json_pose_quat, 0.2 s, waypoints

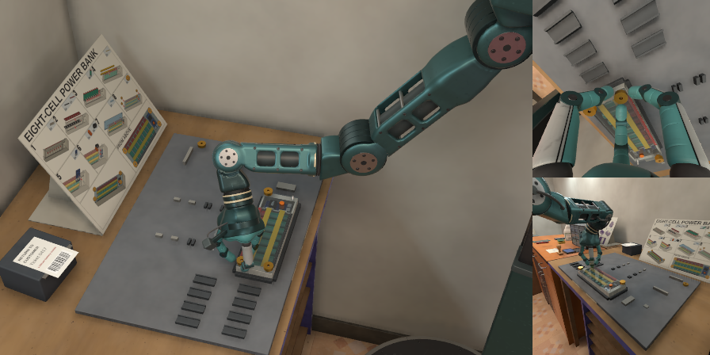R 455 261 58, 1 0 -100, 72 -69 0, 26, tips 0 -22 152, 18 11 152, -18 10 152. Base. Camera -82 1148 1267, 34 -64 -68, -88 -47 0
{"arm": {"position": [0.455, 0.261, 0.058], "rotation": [0.001, -0.920, -0.391, -0.003], "gripper": 0.026, "thumb": [0.000, -0.022, 0.152], "index": [0.018, 0.011, 0.152], "middle": [-0.018, 0.010, 0.152]}, "base": [0.000, 0.000, 0.000]}

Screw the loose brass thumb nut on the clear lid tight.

{"arm": {"position": [0.455, 0.262, 0.058], "rotation": [-0.001, -0.631, -0.776, -0.002], "thumb": [0.000, -0.022, 0.153], "index": [0.019, 0.011, 0.152], "middle": [-0.019, 0.010, 0.152]}, "base": [0.000, 0.000, -0.001]}
